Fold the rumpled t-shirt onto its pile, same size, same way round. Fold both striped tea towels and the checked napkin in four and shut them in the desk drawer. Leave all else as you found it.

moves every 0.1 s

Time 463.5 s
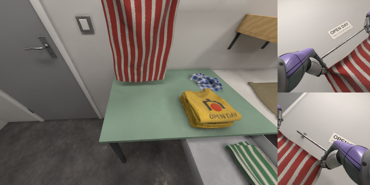C545 R537477371474571566475429566000t514544624i522549625m506550627r488547622e589513283 L464477368518571568482571432000t513454624i522448626m503452626r488453622e411514284 E500545

hold
hold
hold
hold
hold
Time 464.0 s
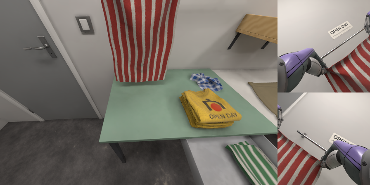C545 R537477371474571566475429566000t514544624i522549625m506550627r488547622e589513283 L464477368518571568482571432000t513454624i522448626m503452626r488453622e411514284 E500545

hold
hold
hold
hold
hold
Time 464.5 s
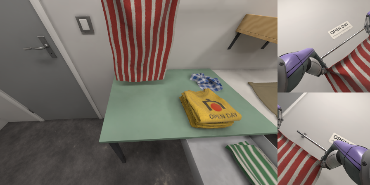C545 R537477371474571566475429566000t514544624i522549625m506550627r488547622e589513283 L464477368518571568482571432000t513454624i522448626m503452626r488453622e411514284 E500545

hold
hold
hold
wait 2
R500504504 L500504503
R500509507 L500508506
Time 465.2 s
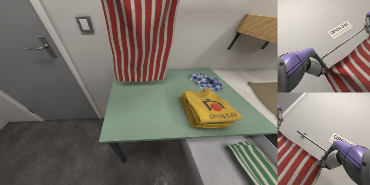C545 R537477371474571566475429566000t514544624i522549625m506550627r488547622e589513283 L464477368518571568482571432000t513454624i522448626m503452626r488453622e411514284 E500545

R500515509 L500515509
R500520509 L500521510
R500523505498499499500 L499523505498501500500
R500523500496499499500 L499523500496501501500
R500522494496499498500 L500522494496501501500
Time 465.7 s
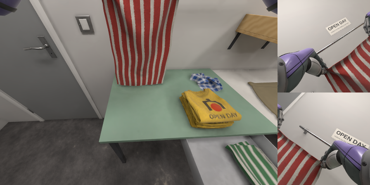C545 R536486375474572564474431567000t514544624i522549625m506550627r488547622e590519283 L464486371519572567481569431000t513454624i522448626m503452626r488453622e409520284 E500545

R501520489496498498500 L501521489496502501500
R501518485496498499500 L500518485496502501500
R501516482497499499500 L501516482497501501500
R501516482497499498500 L501516481497501501500
R501516482497498498500 L501516482496502501500
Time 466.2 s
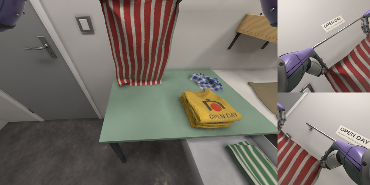C545 R537497367475577559470436571000t514544624i522549625m506550627r488547622e596524280 L465497363518576562478564427000t513453624i522448626m503452626r488453622e404525281 E500545

R501517482496498498500 L500517483495502501500
R501516483495499499500 L501517483495501502500e490501492
R501517483495499498500 L501517483496501502500
R501517483496498498500e512503489 L501516483496502501500
R501516483496498498500 L501517483495502501500
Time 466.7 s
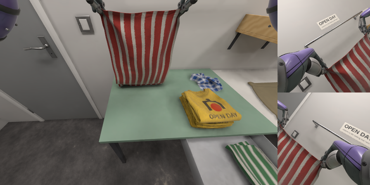C545 R537506358476581554466441574000t514545624i522549625m506550627r488547622e602527274 L465506354518581556475559423000t513453623i522448626m503452626r488453622e398527277 E500545

R501517483495498498500 L501517483495502502500
R501516483496498498500 L501516483496502502500
R502517483496499498500 L501517483495501502500
R501517482495499498500 L500517483495501501500
R501517482495498498500 L501517482495502501500e492501491
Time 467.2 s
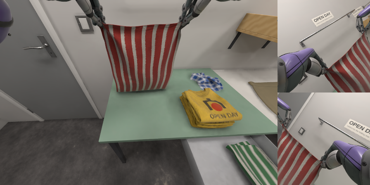C545 R538514349478585547463448577000t514545624i522550625m506550627r488547622e607528269 L466514345517586549471552420000t513453623i522448626m503452626r488453622e395529273 E500545

R501517483496498498500 L500517483496502502500
R501517483496498498500 L501517483496502502500
R501518483495498498500 L501518483495501502500
R501517483495498498500 L501516483495501502500
R501516483495498497500 L501516483495502502500
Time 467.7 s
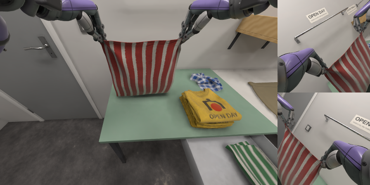C545 R538525338479590539458456579000t514545624i522550625m506551627r488547622e612531263 L466525334516590541467544416000t513453623i522448626m502452626r488453622e391531269 E500545

R501516483495498497500 L501516483495502502500
R501517483495498497500 L500516483494502502500
R501517483494498497500 L500516483493502503500
R501516483494498496500 L501517482493503503500
R501516483494498496500 L501517482494503503500
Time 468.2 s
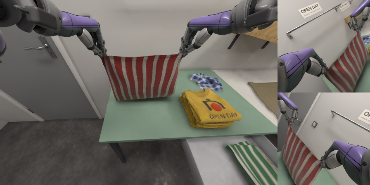C545 R539534329483594530453466581000t514545624i522550626m506551627r488547622e614532259 L467534325513594531462533414000t513452623i522448626m502452626r488453622e389533266 E500545

R501516483494497496500 L501516483494502503500
R501517483494497496500 L501517483494502503500
R501517483494498496500 L501516483494502503500
R502516483494498496500 L501517483493503503500t506470483
R502516482494498497500 L501517483493503503500
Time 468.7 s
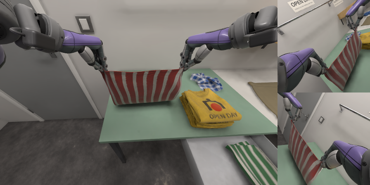C545 R539543319489598519448478582000t514545624i522550626m506551627r488547622e616533255 L468543315510598520457522413000t513452623i522448626m502452626r488453622e387534264 E500545

R501517483494497497500 L501517483494503503500e497498495
R501517483494497496500 L500517482494502504500e497498496
R501516483494498496500 L500515483494502503500
R501513486495498497500 L500513486494502502500
R501509490496498498500 L500509490496502502500
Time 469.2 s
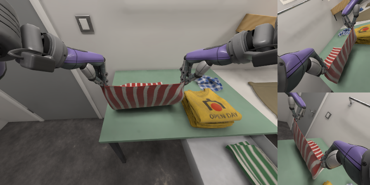C545 R540551310494599509443489582000t514546624i522550626m506551627r488547622e618533252 L468551306506599509453511413000t513452623i522448626m502452626r488453622e386534262 E500545

R501505495498499498500 L500505495
hold
R501500501
hold
hold
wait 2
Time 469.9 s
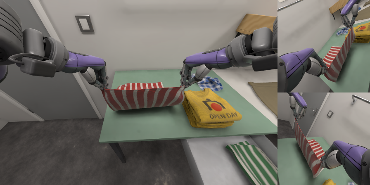C545 R540552308495600507443491581000t514546624i522550626m506551627r488547622e618533252 L468552305504600508452509413000t513452623i522448626m502452626r488453622e386535262 E500545

R501500507 L499501506
R501501514500501500500e497498506 L499502514500499500500
R502503522 L499503522500498500500
R502503528500502500500 L499504528500498500500
R502506531500502500500 L498506530500498501500
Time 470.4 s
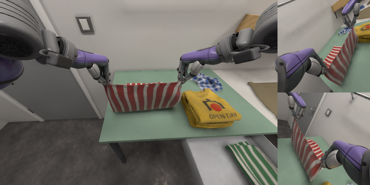C545 R540554318495600507444491583000t514546624i522550626m506551627r488547622e616534256 L468554314504600507454509412000t513452623i522448626m502452626r488453622e388536265 E500545

R502507531500502499500 L498506531500498501500
R502508530501502499500 L498507530500498500500
R502508530501503500500 L498509529500498500500
R501509530 L497510529501498500500
R501510529500502499500 L497510529501498501500
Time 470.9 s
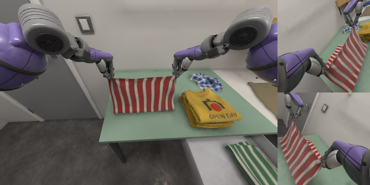C545 R540559333495600507447492585000t514546624i522550626m506551627r488547622e611538264 L467558329504600507457508410000t513452623i522447626m502452626r488453622e392540270 E500545

R501511529500503499500 L497511529500497501500
R501512528500503499500 L497513529499497501500
R501514528499502499500 L497515528499497501500
R500515527499502498500e487501515 L497516527499497501500
R500517527499503498500 L497517526499498501500e510503509
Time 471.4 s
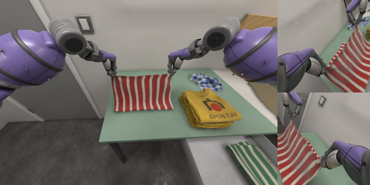C545 R539565347497600505451494587000t514546624i522550626m506551627r488547622e604540272 L467565343503600505461506408000t514452623i522447626m502452626r488453622e398543275 E500545

R500517526499503499500 L497518525499498501500
R500519525499503499500 L497518525499497501500
R501520524499502498500 L497521524498497502500
R501521523499502498500 L497522523
R500521522499503499500 L497522522499498501500
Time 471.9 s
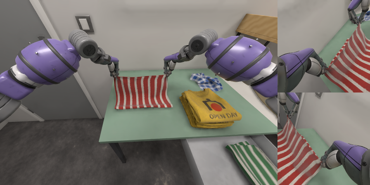C545 R539576359498600502454498589000t514546624i522551626m506551627r488547622e596543278 L466576355501600502464502407000t514452623i522447626m502452626r488453622e404545280 E500545

R500522522499503499500 L497522522499497501500
R501523521499502498500 L497523521499497501500
R501524520499502498500 L498524520499498501500
R500524520500502499500 L497524519500498501500
R501524519 L497524518
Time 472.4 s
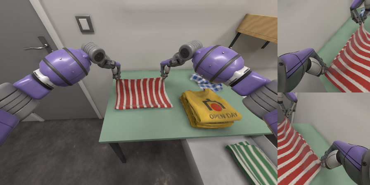C545 R538588369500600500458500591000t514546624i522550626m506551627r488547622e588547284 L466587365501600500468500405000t514452623i522447626m502452626r488453622e411549283 E500545

R501526518501502499500 L497526518500499501500
R501526516 L498527517500499501500
R501527515500501500500 L497527516501498501500e512506504
R501527515500501500500 L497528514
R501526514 L497527513
